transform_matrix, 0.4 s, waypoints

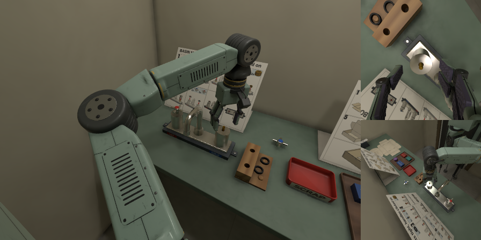R 699 144 138, 0 0 -100, -70 71 0, 69. Base. Head 31 40. Camera 229 44 522, 66 40 -64, 52 -86 0
matrix: -0.714 -0.700 0.004 0.699 -0.700 0.714 0.002 0.144 -0.004 -0.001 -1.000 0.138; gripper: 0.069
base: 0.000 0.000 0.000
head: 0.544 0.691

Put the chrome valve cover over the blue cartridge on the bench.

matrix: -0.714 -0.700 0.002 0.701 -0.700 0.714 0.002 0.145 -0.003 -0.001 -1.000 0.089
